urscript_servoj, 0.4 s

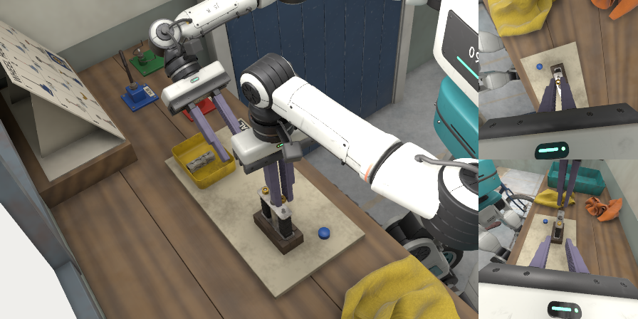R joints 95 30 -101 47 -29 90 -94, 555 -123 154, -25 75 -62, 95 33 0, 36. L joints 102 10 -88 72 -80 98 163, 505 23 160, 0 0 -100, 99 17 0, 11. Torso joints 302. Camera 635 570 876, -8 -67 -73, -95 27 -14
servoj([1.6597, 0.5276, -1.7648, 0.8227, -0.5070, 1.5717, -1.6481]) # right
rq_move(183) # right
servoj([1.7854, 0.1807, -1.5295, 1.2590, -1.3973, 1.7117, 2.8377]) # left
rq_move(233) # left
set_torso([0.302])

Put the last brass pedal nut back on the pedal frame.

servoj([1.7453, 0.1925, -1.5480, 1.2806, -1.4184, 1.6724, 2.8412]) # left
rq_move(255) # left
